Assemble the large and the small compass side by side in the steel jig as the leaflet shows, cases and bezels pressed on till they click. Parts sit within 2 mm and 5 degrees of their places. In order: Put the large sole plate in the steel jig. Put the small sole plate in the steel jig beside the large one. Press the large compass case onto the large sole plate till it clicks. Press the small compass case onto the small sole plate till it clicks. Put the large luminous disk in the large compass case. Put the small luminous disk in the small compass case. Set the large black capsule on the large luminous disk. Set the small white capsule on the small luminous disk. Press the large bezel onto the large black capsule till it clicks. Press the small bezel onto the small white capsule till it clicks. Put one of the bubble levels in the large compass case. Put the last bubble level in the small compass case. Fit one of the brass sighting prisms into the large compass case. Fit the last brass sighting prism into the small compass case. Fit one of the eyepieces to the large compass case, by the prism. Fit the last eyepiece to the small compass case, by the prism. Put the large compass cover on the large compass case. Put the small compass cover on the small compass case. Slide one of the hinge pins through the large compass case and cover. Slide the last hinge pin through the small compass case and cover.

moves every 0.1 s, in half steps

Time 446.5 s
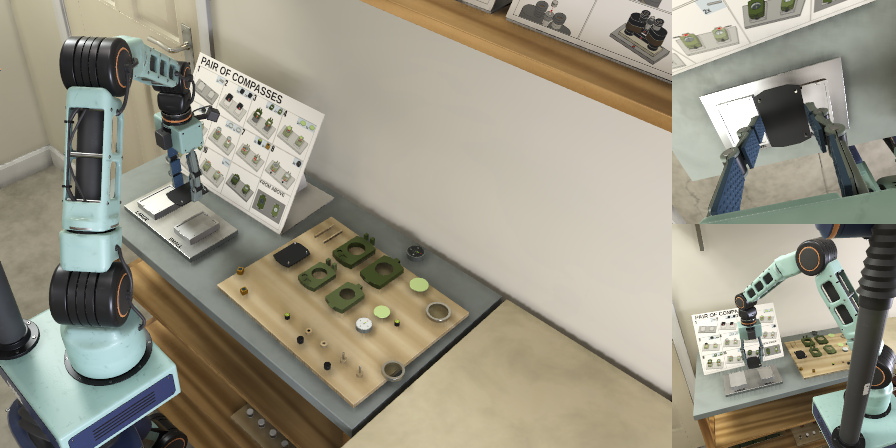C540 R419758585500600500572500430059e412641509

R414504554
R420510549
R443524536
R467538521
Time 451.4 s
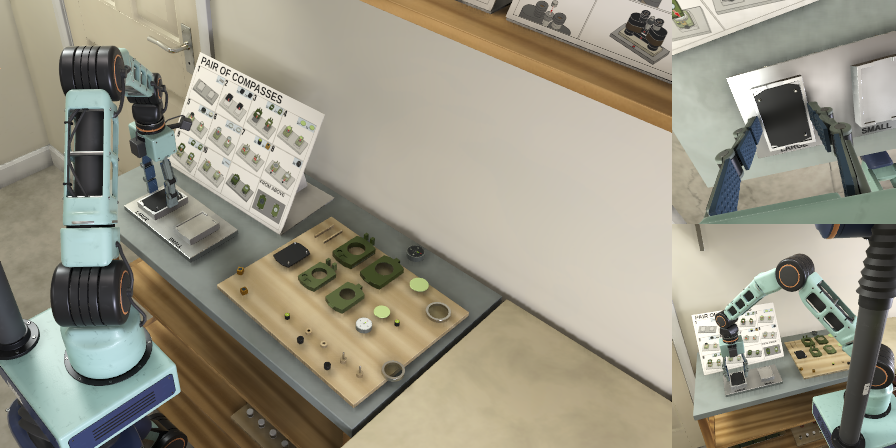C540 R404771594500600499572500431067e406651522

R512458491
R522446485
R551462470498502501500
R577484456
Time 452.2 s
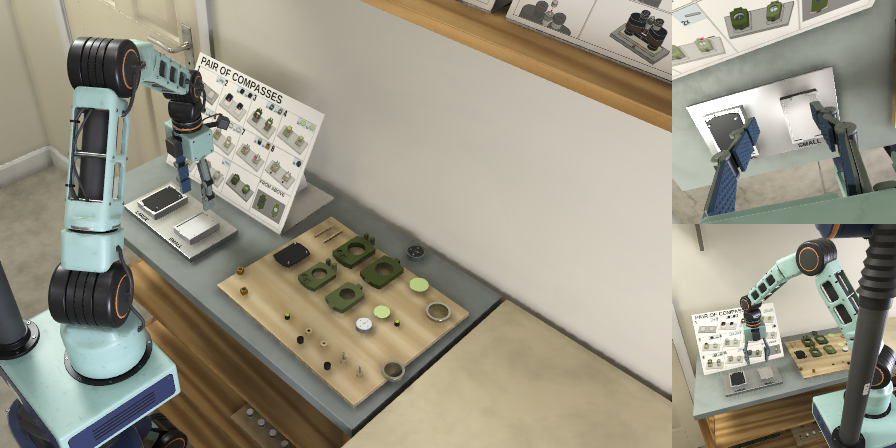C540 R430761580500600499571499430074e416641509

R590500449
R590500449
R588500450499502498500
R589500452
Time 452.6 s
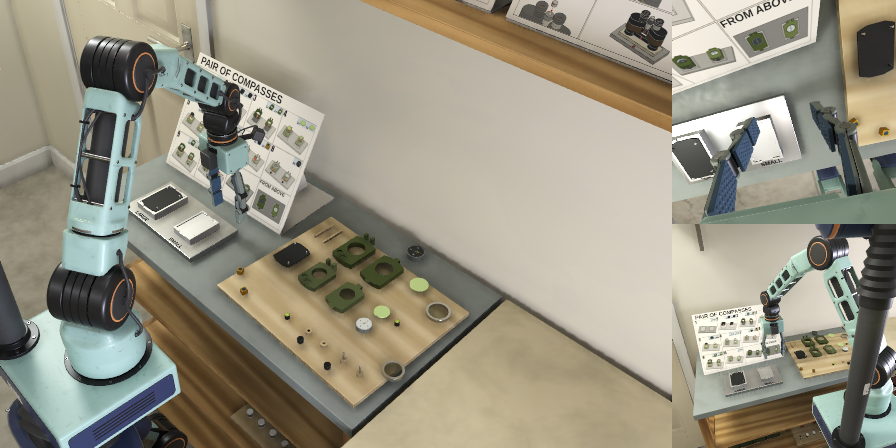C540 R450761569500600499571499429074e423639504

R590500449
R588500450500500500500
R586500450502502499500
R585500453
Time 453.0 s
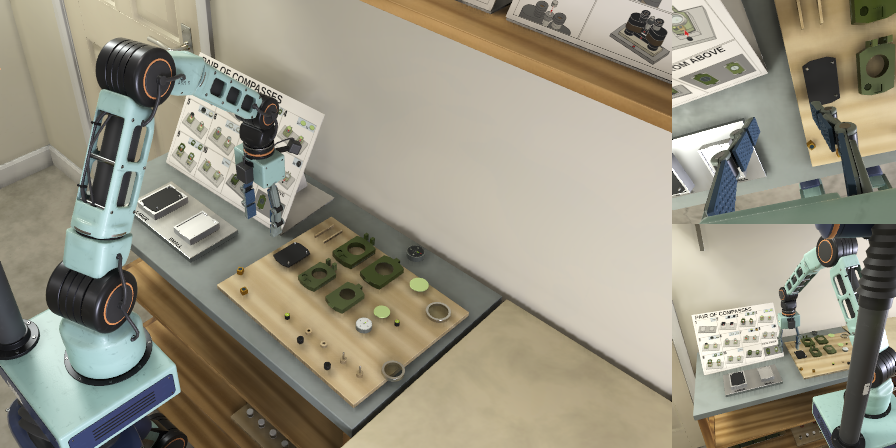C540 R470761559500600500570500429074e431638500

R574506459
R556514468
R533520481
R518522491
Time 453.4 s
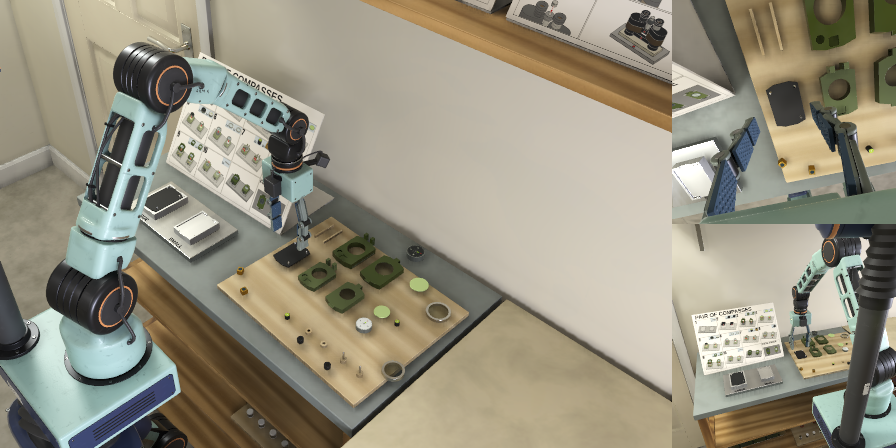C540 R482764552500600500570500429074e437640499

R506518498
R502510499
R500504500
hold
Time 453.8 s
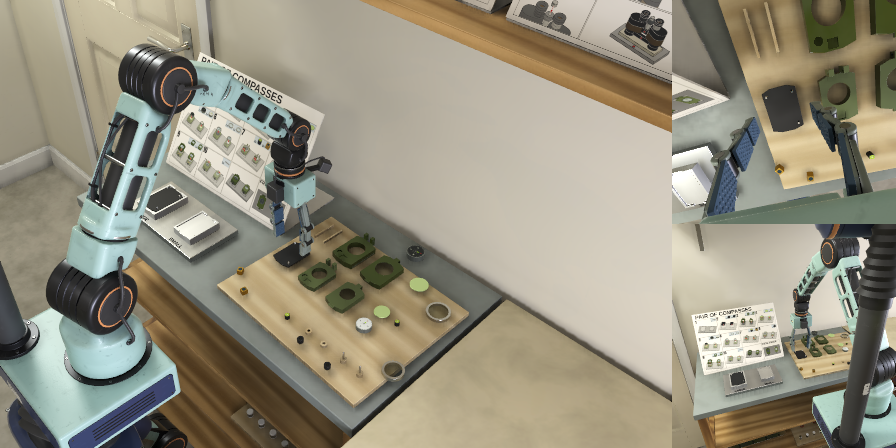C540 R483767551500600500570500429074e438641500

hold
hold
hold
R500512500498502501489
R500524500
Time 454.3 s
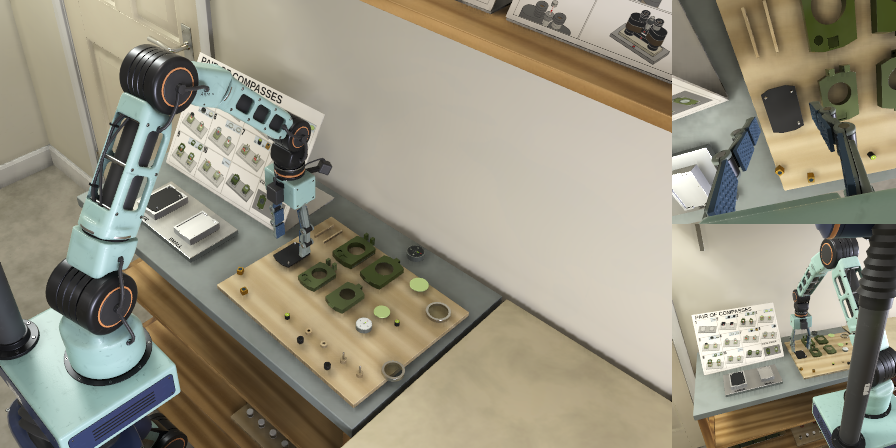C540 R483768551500600499569499428068e438641501

R500534500498500501500
R500532500
R500524500
R500514500
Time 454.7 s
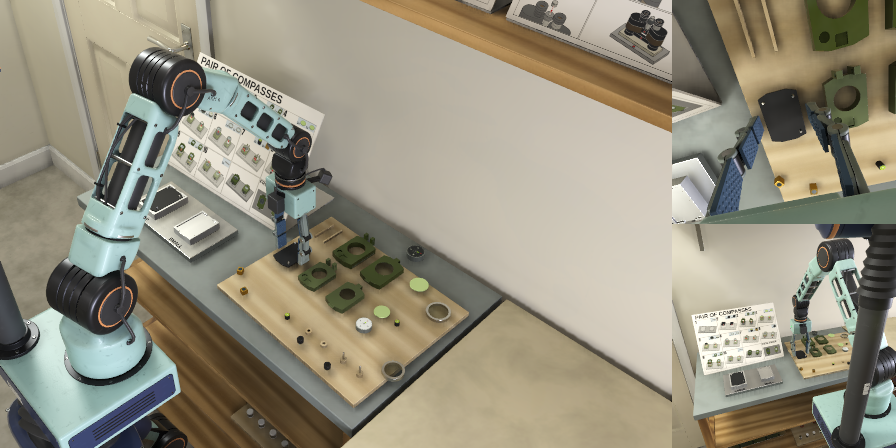C540 R483775551500600499570499428063e440644504

R500506500
hold
hold
R500500500500500500482
hold
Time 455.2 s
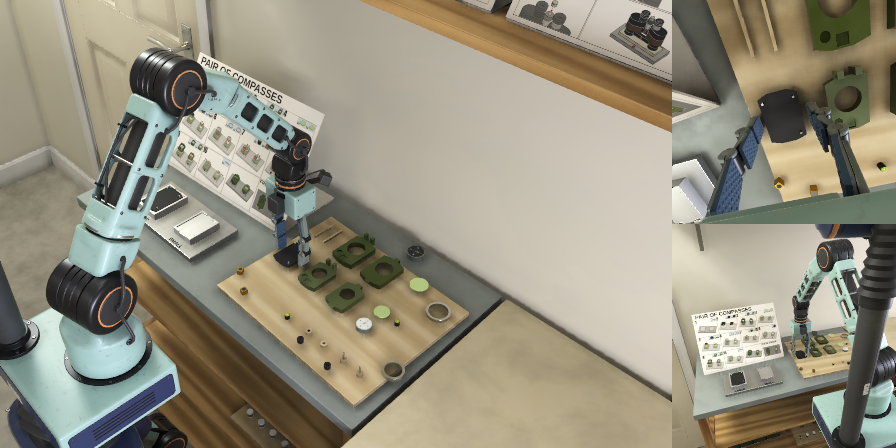C540 R483775551500600499570499428061e441644504

hold
hold
hold
R500500500500500500492
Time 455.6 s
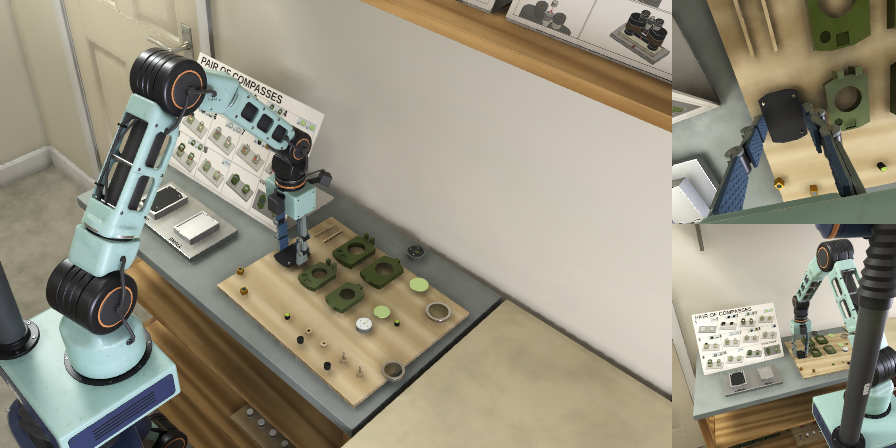C540 R483775551500600499570499428051e441644504

hold
hold
R500488500
R498472501
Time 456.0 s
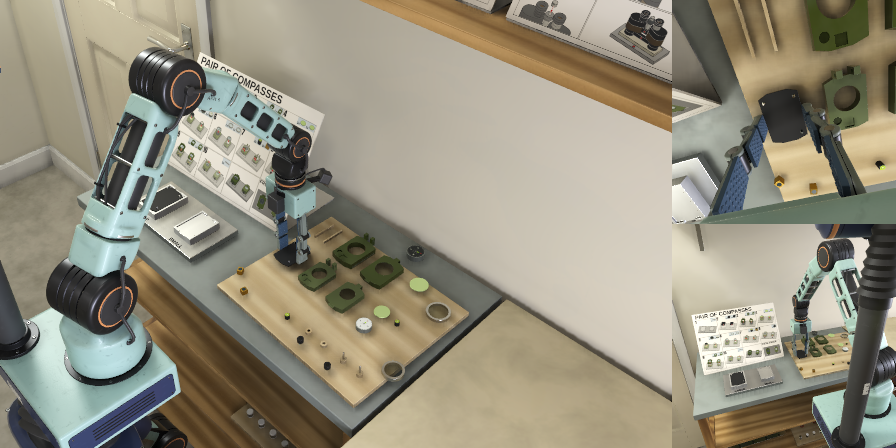C540 R483773551500600499570499428051e440644504

R498446501
R494430502
R468436512
R438454523
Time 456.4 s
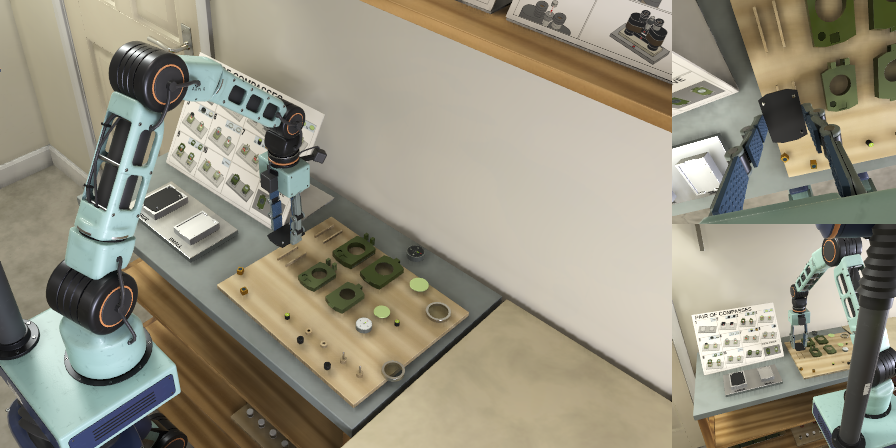C540 R478760553500600499570499428051e435639498

R414476533498498501500
R403492537
R401502538500498500500
R399502538
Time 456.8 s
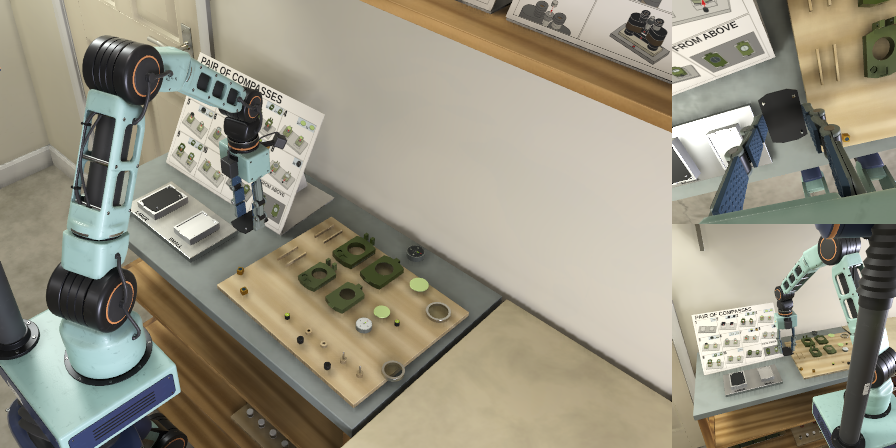C540 R457758561501600499571498429051e426636498

R399500538501498502500
R399500538501498502500
R401502538501498502500
R410506534
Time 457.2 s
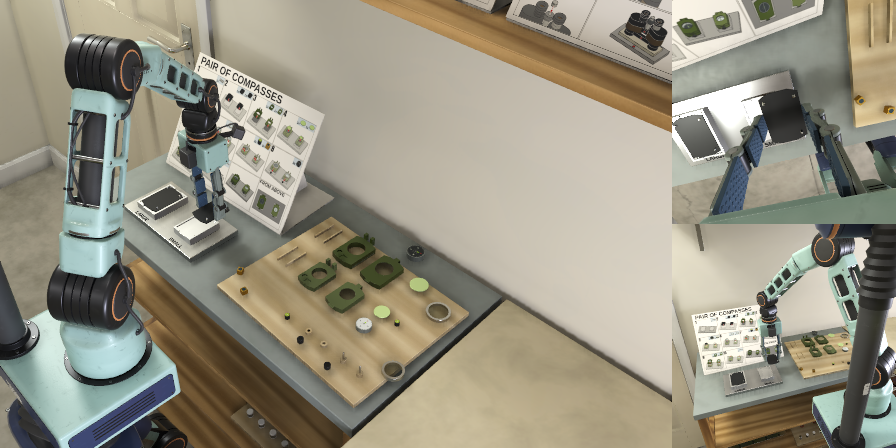C540 R435758568500600499571499430051e419636500

R435522525500498500500
R463540516
R484542508
R496532501503500501500
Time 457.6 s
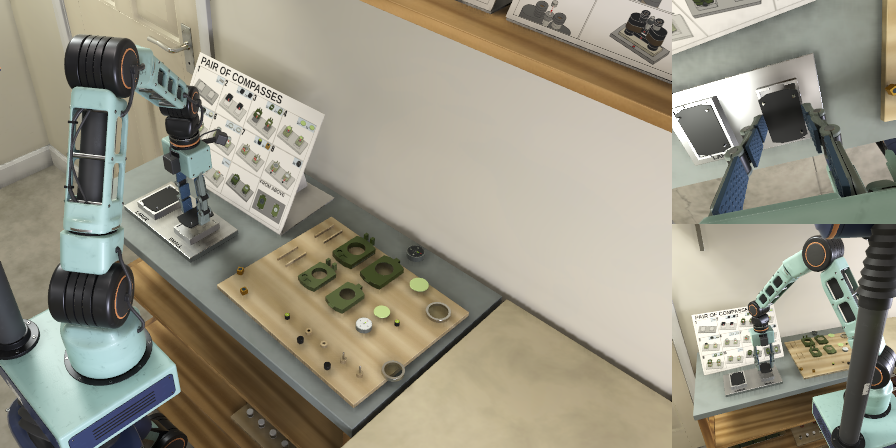C540 R427766571500600498572499431051e416639505

R499522498
R500512500
hold
R500502500
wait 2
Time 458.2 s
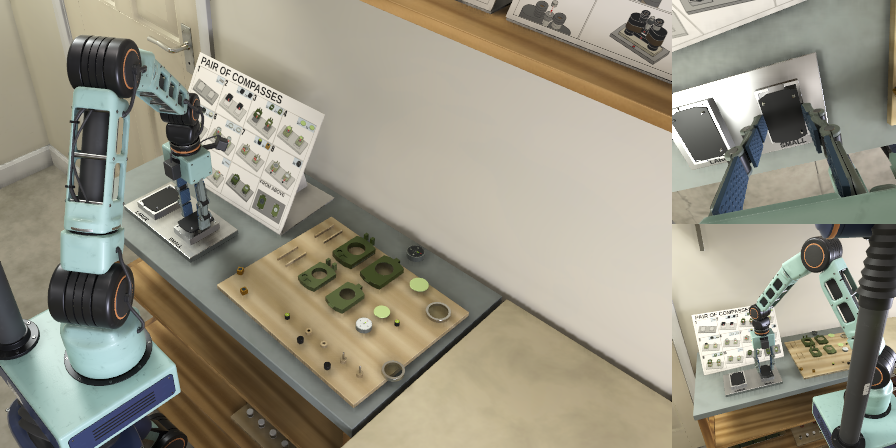C540 R427769571500600499572499431051e416639507

hold
R500504500
R500510500498498501500
R500512500
R500510500
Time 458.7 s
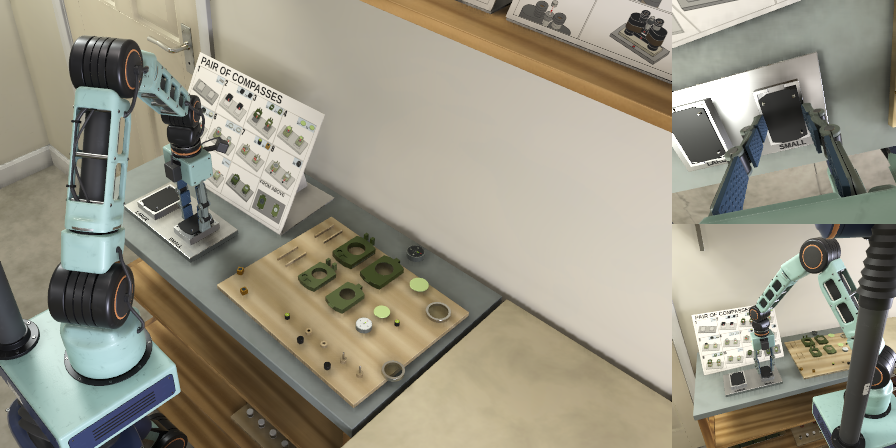C540 R427770571500600498573499431051e417640508

R500506500
R500504500
hold
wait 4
R501502502500502500500
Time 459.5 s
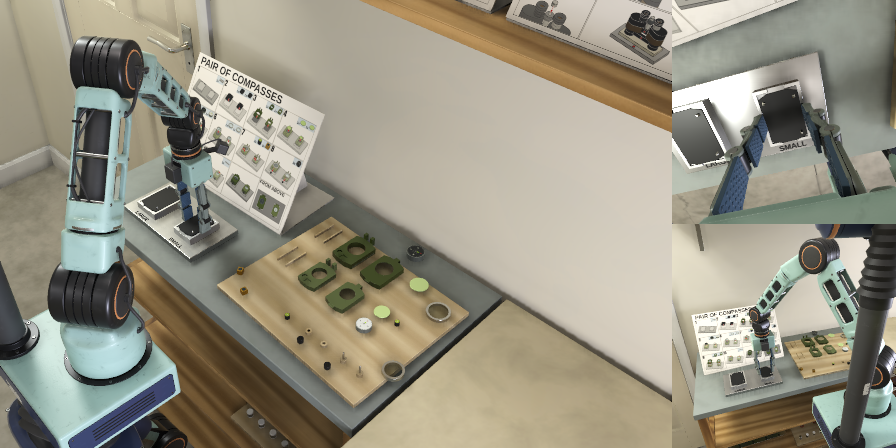C540 R427771571500600498572499431051e417641509

hold
hold
R500502500
hold
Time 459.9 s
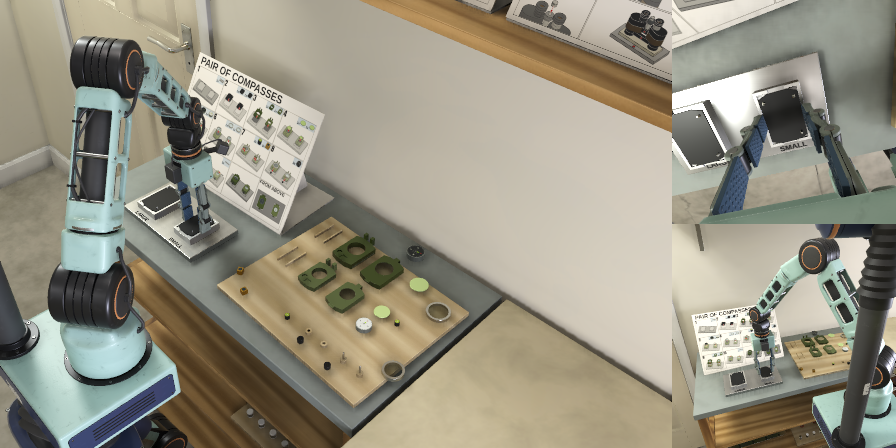C540 R427771571500600499572499430051e417641509

R500502500500500500500
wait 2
R500502500500500500510
R500502500500500500507
hold
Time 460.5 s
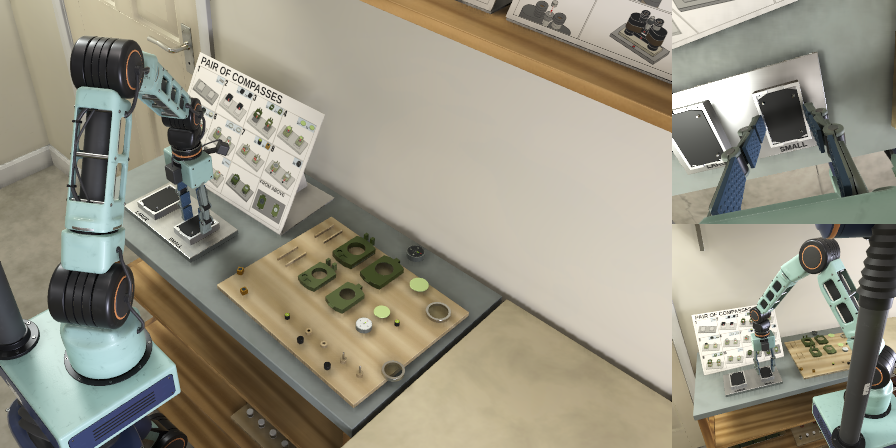C540 R428771571500600499572500430058e417641509

hold
hold
hold
R500488500
R502474499500500500524
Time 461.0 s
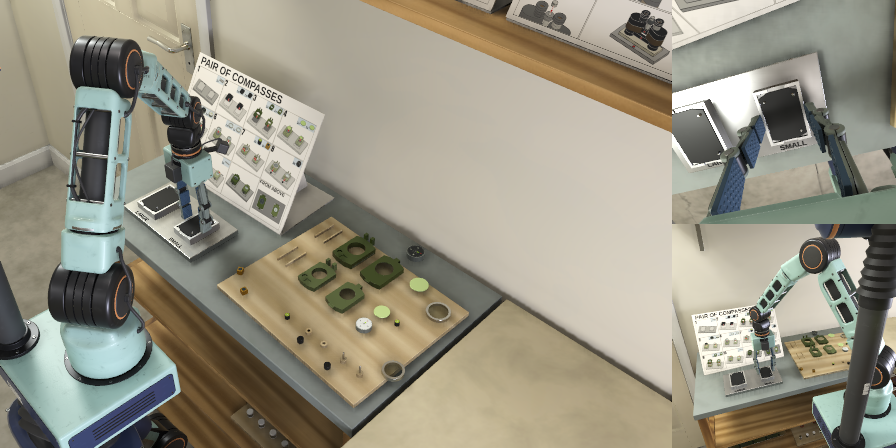C540 R427770571500600499572499430058e417640508

R514454492
R532446484
R559462469
R584484457
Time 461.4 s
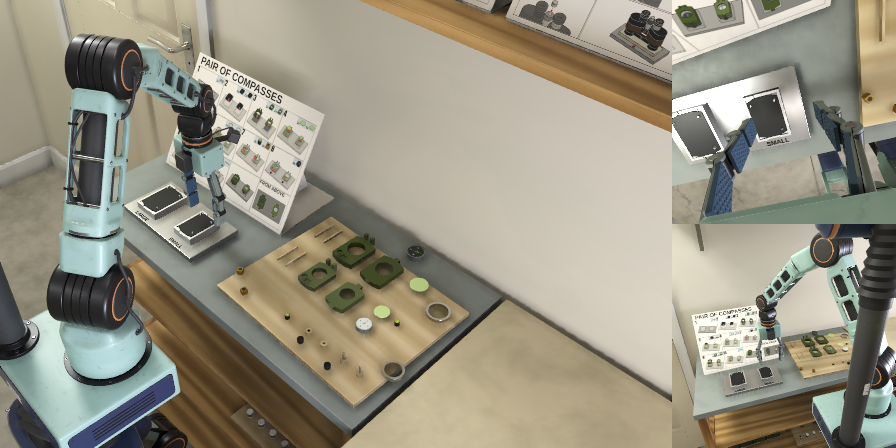C540 R437761566500600499572500431082e418636501

R595496451498502501500
R597498451
R595498451
R595496451499502498500
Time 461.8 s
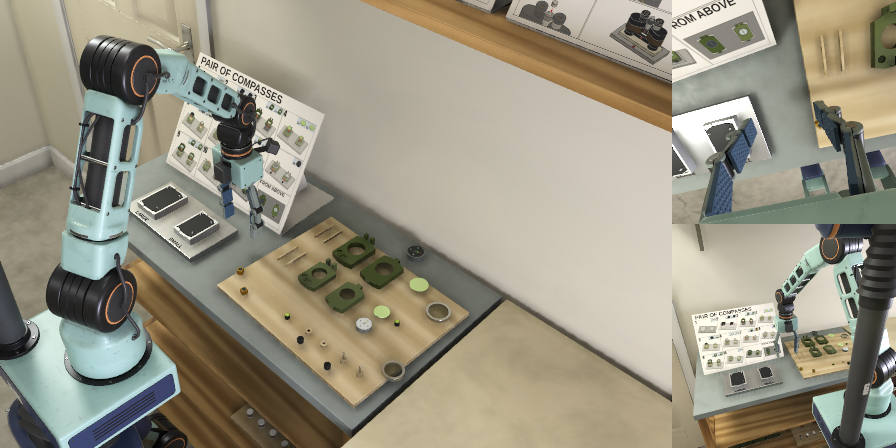C540 R459760556499600499571500430082e425635496

R597496451
R596498453
R596500459e532510501
R601502468e537514507
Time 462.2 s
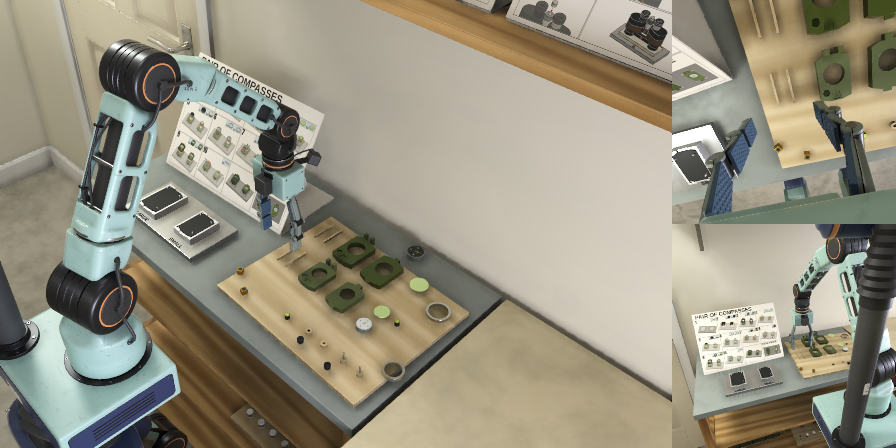C540 R480760547500600499571500429082e433636494

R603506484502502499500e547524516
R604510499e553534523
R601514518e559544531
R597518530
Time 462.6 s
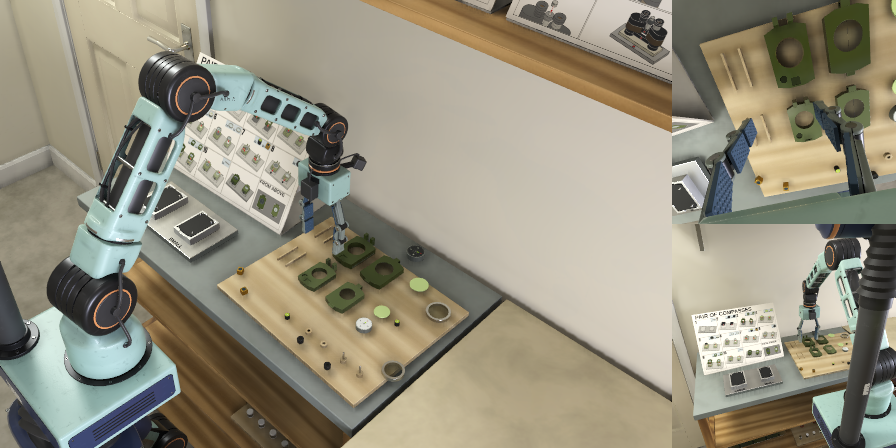C540 R503762549499600500570501429082e445644499

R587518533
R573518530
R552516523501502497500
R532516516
